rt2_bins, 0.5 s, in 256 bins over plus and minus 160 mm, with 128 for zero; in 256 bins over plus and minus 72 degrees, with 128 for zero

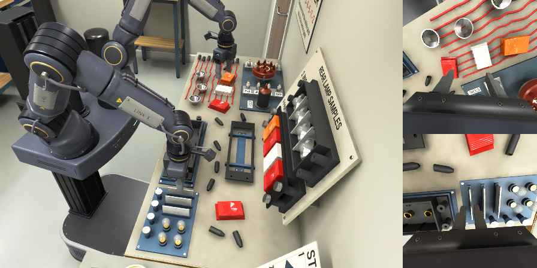R 463 -175 76, 0 0 -100, 17 -98 0, 16. L 435 414 133, 0 0 -100, 34 94 0, 68. Base. Camera 681 -679 773, -22 71 -67, 95 31 2

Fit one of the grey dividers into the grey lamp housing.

0 127 127 101 129 128 127 218 128 128 128 128 128 128 98 128 128 128
